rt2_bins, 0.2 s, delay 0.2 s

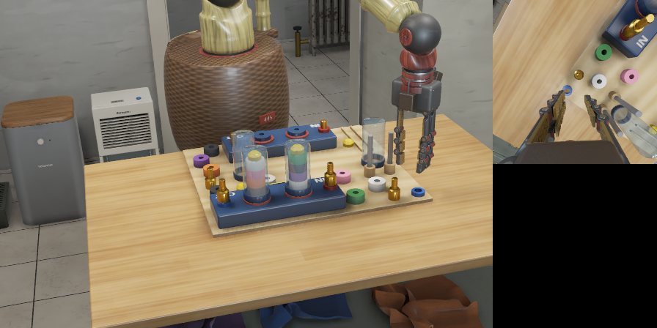R 833 -128 90, -1 -1 -100, -97 -22 1, 42. Base. Camera 1724 -1244 769, -72 54 -44, 62 78 -6

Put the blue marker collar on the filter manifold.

0 131 127 124 128 128 128 174 128 128 128
